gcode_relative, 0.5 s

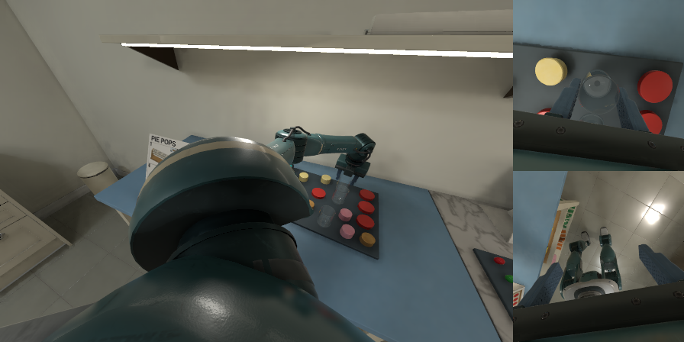R 327 -131 403, 0 0 -100, 0 -100 0, 110. L 572 532 71, 17 18 -97, 64 -77 -3, 51. Base. Head 75 39. Camera 51 83 571, 20 76 -62, 97 -25 0

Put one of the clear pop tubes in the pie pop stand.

T2 G91 G1 X-12.8 Y6.8 Z29.9 A0.0 B0.1 C0.4 S44.7
